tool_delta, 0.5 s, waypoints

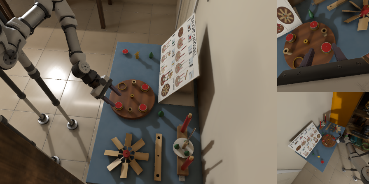R -112 871 519, 66 70 -28, -39 0 -92, 58. Base. Camera 940, 0 84 54, 100 0 0

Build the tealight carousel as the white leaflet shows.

R464338461545499455500 B500500500
